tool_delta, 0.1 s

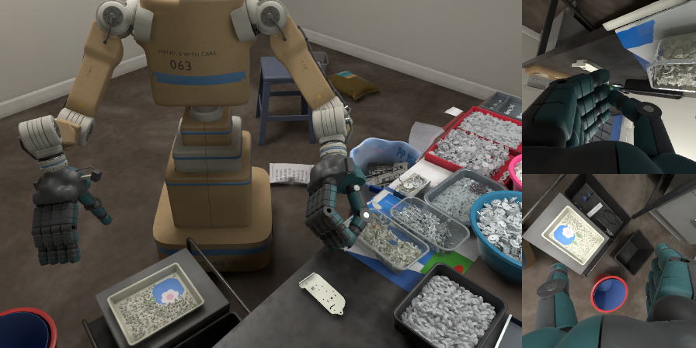R -449 767 704, 23 91 -34, -24 -29 -93, 156, tips 0 -96 181, 43 93 184, 14 93 184, -14 93 184, -43 93 184. L 175 654 592, 6 53 -85, 97 18 17, 0, tips 0 9 178, 43 -9 182, 14 -9 182, -14 -9 182, -43 -9 182. Camera 1457, 0 63 78, 100 0 0

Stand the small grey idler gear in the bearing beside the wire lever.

R500500500t500500500i500500500m500500500r500500500l500500500 L499498505500500500501t500498499i500500500m500500500r500500500l500500500
